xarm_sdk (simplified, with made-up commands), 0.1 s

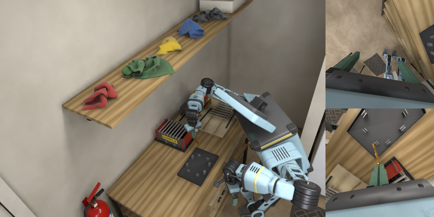R 450 -232 996, -1 -1 -100, 95 31 -1, 3. L 365 318 1085, 0 0 -100, 0 -100 0, 110. Base. Camera 643 1025 2275, 0 -79 -62, -98 11 -14
right.set_servo_cartesian([450.3, -231.9, 995.7, -179.4, 0.3, 108.3])
right.set_gripper_position(20)
left.set_servo_cartesian([365.0, 317.8, 1085.0, -180.0, -0.1, 0.0])
left.set_gripper_position(850)
base.move(0.0, 0.0, 0.0)

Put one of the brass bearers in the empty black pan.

right.set_servo_cartesian([465.0, -180.0, 984.7, -179.8, 0.1, 116.8])
right.set_gripper_position(0)
left.set_servo_cartesian([364.9, 317.6, 1084.5, -180.0, 0.0, 0.0])
